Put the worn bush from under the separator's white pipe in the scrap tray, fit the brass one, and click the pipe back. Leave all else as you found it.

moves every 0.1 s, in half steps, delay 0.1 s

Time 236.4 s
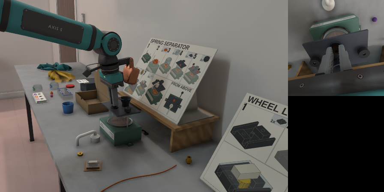C519 R476581459512599508446500584014

R498466499
hold
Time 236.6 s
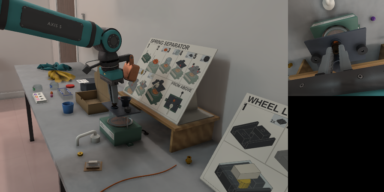C519 R476578460512599508446500584014

hold
hold
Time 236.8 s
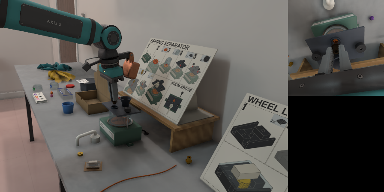C519 R476577460512599508446500584014

hold
R494486513500494500500
R490472531500484500500
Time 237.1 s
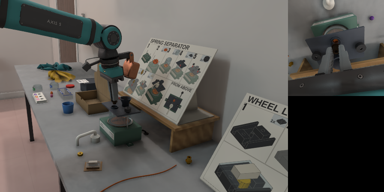C519 R476577460512599508446500584014

R482452557500472500500
R475438575500462500500
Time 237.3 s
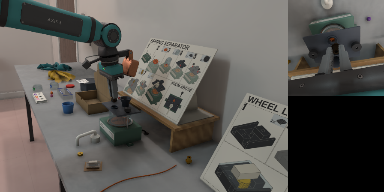C519 R475574463512599508442500581014

R471428588502456501500
R469426592502452501500
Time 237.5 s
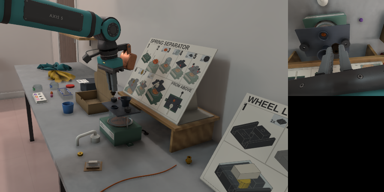C519 R472567472510599509430501572014

R473428594501452501500
R476432593501454501500
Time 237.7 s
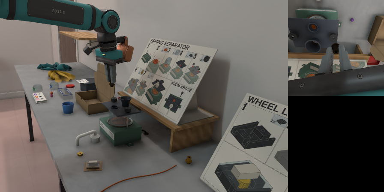C519 R470561480509599511421500561014

R482440599500460500500
R490448605500470500500
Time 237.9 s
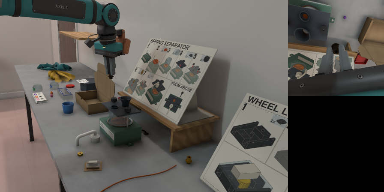C519 R468556488507599512413500550014

R499460616502480499500
R509468626503488501500
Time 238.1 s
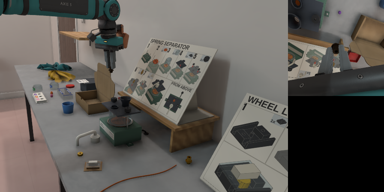C519 R467553495506599512410500544014

R516482630
R520496634501494502500
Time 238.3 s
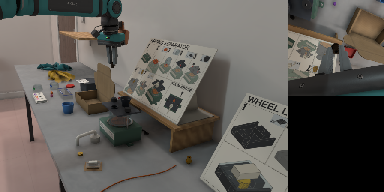C519 R469550509506599513409500541014

R522516631500486500500
R522534628502474499500
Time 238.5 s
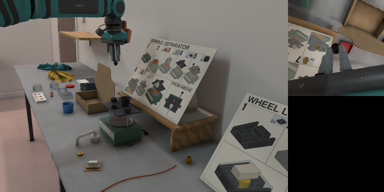C519 R471551521505599513408500539014

R520550622502464499500
R519562615502460499500
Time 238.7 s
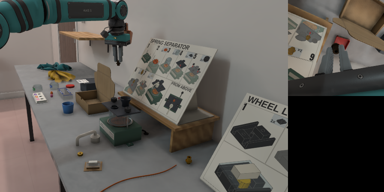C519 R473555532504599513404500529014

R518574605502458499500
R519586596502458500500
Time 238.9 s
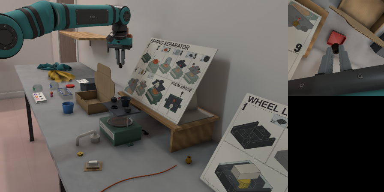C519 R474561542502599514401500517014

R524596581502468500500
R525608568500480500500
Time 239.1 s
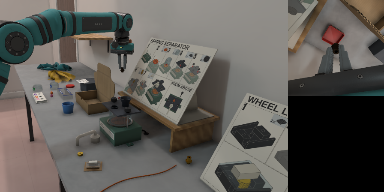C519 R475567548501599514400500508014

R529616549
R527622533
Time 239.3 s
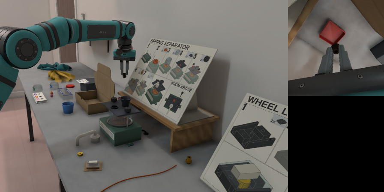C519 R478577554500599514400500502014

R524614518502500500500
R518602508
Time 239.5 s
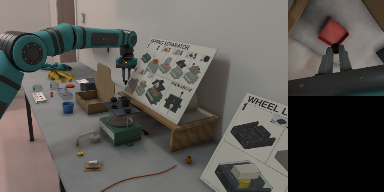C519 R481590557500599514400500502014

R510582500
R506566496
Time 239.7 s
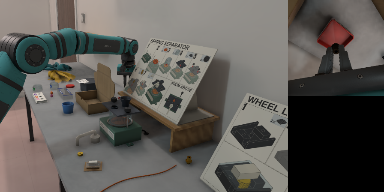C519 R482597558500599514400500502014

R502540496
hold
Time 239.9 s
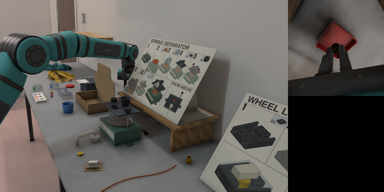C519 R482603558500599515400500502014

hold
hold
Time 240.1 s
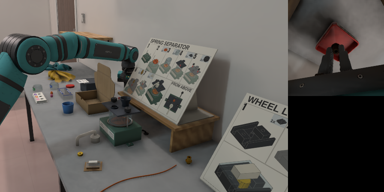C519 R482604558500599515400500502014

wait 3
R500496496
hold
hold
R500512498500500496500
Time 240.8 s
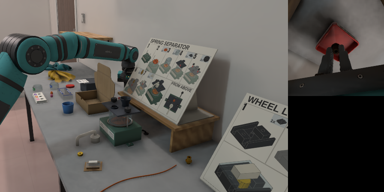C519 R482604558500599515400500502014

R500528498498500494500
R498538498498500494500
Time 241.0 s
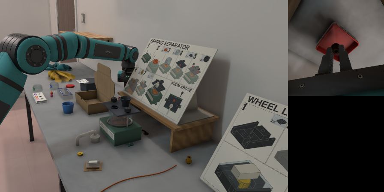C519 R483604558501599515400500502014

R498532498
R498518498
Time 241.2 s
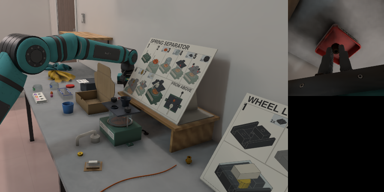C519 R483608558503599514400502502014

R500508496500500500513
hold
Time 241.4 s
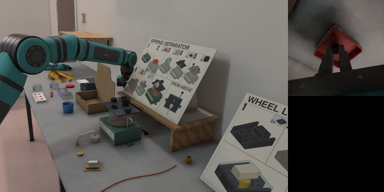C519 R482611558503599514400503502015

hold
hold
